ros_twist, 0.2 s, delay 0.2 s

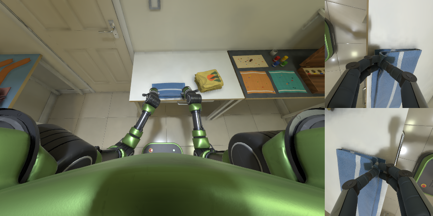R 561 -182 809, 34 0 -94, -91 -26 -33, 0, tips 0 -10 145, 12 7 147, -12 5 147. L 550 62 809, 34 0 -94, 94 2 34, 0, tips 0 11 145, 12 -5 146, -12 -7 146. Base. Head 0 66. Camera 92 0 1602, 41 0 -91, 0 -100 0

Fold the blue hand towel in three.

right_twist: {linear: {x: -0.022, y: 0.000, z: 0.001}, angular: {x: 0.00, y: 0.00, z: 0.00}}
right_gripper: {position: 0.000}
right_thumb: {thumb_x: 0.000, thumb_y: 0.000, thumb_z: 0.000}
right_index: {index_x: 0.000, index_y: 0.000, index_z: 0.000}
right_middle: {middle_x: 0.000, middle_y: 0.000, middle_z: 0.000}
left_twist: {linear: {x: -0.023, y: -0.001, z: 0.000}, angular: {x: 0.00, y: 0.00, z: 0.00}}
left_gripper: {position: 0.000}
left_thumb: {thumb_x: 0.000, thumb_y: 0.000, thumb_z: 0.000}
left_index: {index_x: 0.000, index_y: 0.000, index_z: 0.000}
left_middle: {middle_x: 0.000, middle_y: 0.000, middle_z: 0.000}
cmd_vel: {linear: {x: 0.000, y: 0.000}, angular: {z: 0.00}}
head: {pan: 0.00, tilt: 0.00}
